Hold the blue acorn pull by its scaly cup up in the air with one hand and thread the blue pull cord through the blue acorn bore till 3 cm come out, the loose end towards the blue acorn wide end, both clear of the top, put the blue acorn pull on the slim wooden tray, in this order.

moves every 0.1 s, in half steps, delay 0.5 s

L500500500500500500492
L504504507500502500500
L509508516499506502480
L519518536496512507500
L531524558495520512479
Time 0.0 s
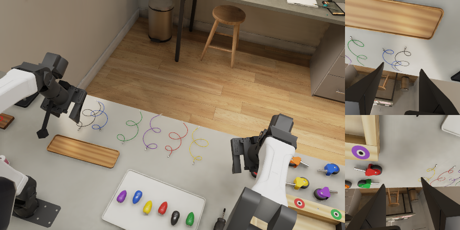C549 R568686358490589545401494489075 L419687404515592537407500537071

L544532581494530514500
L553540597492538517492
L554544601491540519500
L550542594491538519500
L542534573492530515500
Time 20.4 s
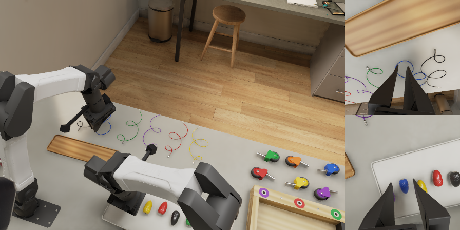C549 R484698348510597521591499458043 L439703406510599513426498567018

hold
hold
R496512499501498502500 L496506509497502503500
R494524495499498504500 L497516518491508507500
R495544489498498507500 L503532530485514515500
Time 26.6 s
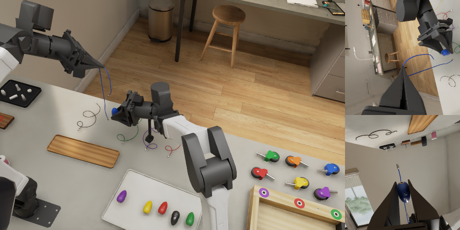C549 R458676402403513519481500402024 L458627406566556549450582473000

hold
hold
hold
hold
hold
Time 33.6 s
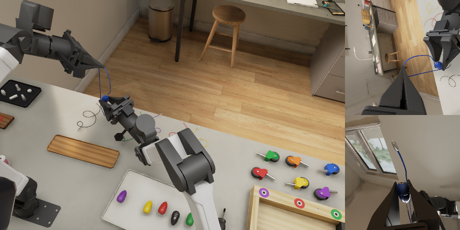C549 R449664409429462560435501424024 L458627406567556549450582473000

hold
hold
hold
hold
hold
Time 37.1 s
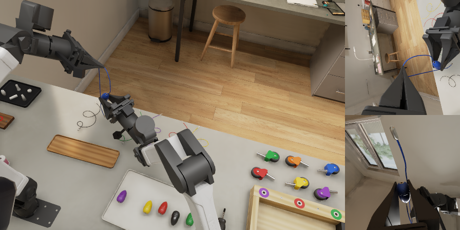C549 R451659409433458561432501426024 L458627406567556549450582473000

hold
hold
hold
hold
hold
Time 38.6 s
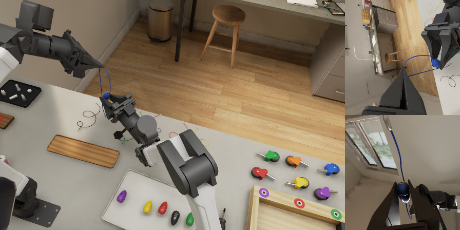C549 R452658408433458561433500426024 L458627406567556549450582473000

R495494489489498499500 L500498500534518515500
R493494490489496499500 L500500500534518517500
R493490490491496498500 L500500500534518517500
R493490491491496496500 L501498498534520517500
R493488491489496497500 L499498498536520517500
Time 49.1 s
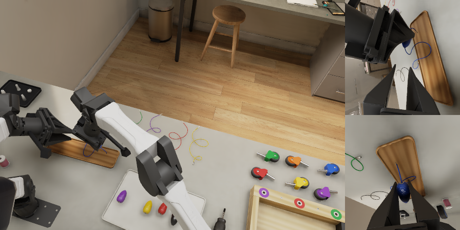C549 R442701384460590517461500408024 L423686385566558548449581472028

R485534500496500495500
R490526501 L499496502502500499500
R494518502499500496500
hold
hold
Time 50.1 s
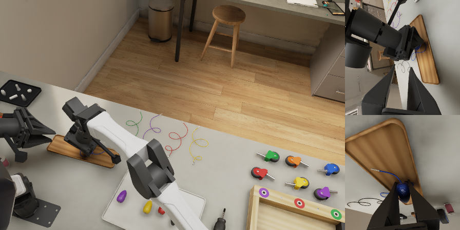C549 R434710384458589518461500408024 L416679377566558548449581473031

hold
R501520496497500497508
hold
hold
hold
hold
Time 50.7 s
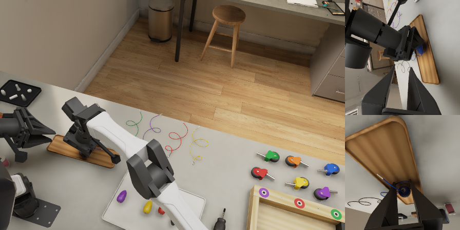C549 R434710384458589518461501408030 L416679377566558548449581473031

hold
hold
R501512496
R503504495
R508488491
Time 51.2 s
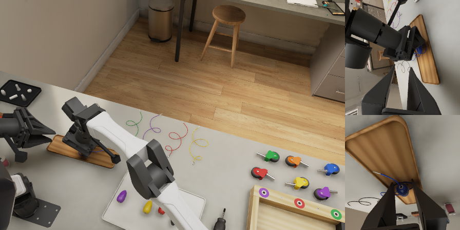C549 R434710384458589518461501408037 L416679377566558548449581473031

R511476488498500499503
R521456486502498506503
R530436483507498517503
R551422475514500533500
R570418469520500546505
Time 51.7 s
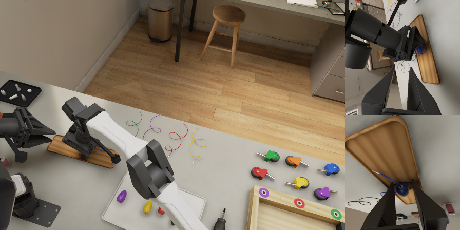C549 R435709384459589518461501408038 L416679377566558548449581473031

R589426462524500554500
R594440458521500552500
R580458460517498543500
R558472464511498530500
R535484475507498517500
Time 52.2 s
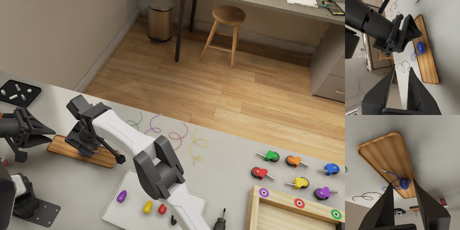C549 R441699381449584521461500408048 L416679377566558548449581473031

hold
hold
hold
hold
hold
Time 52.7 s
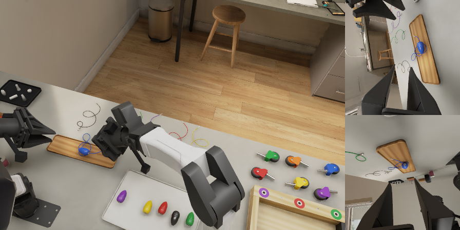C549 R457688374426559531461500408048 L416679377566558548449581473031

hold
hold
hold
hold
hold
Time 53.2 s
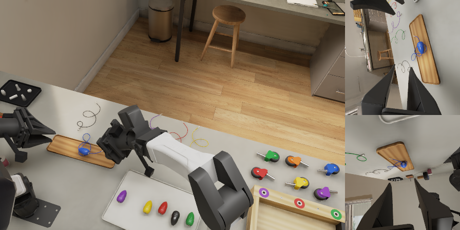C549 R458687373425558532461500408048 L416679377566558548449581473031

hold
hold
hold
hold
hold
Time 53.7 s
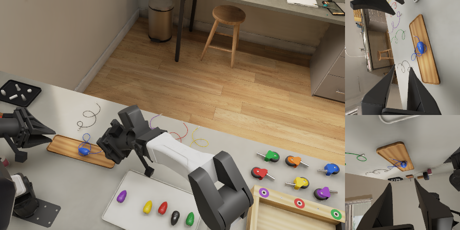C549 R458687373425558532461500408048 L416679377566558548449581473031

hold
hold
hold
hold
hold
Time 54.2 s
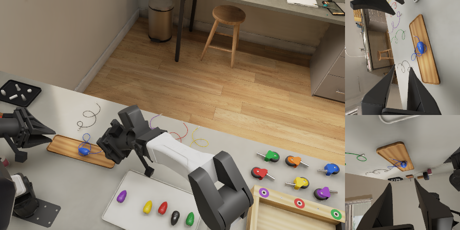C549 R458687373425558532461500408048 L416679378566558548449581473031

done
